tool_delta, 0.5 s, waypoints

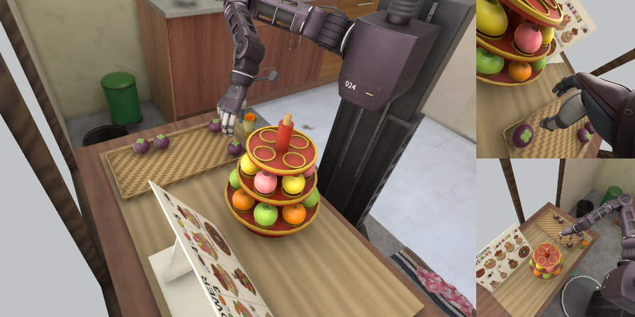R 19 492 676, 3 100 6, -47 6 -88, 54, tips 12 6 105, 20 72 105, 6 72 105, -8 34 56, -18 33 50. Base. Camera 659, 4 67 74, 100 -6 0

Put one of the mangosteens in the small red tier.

R481461583502500502499t500500500i500500500m500500500r500500500l500500499 B500500500
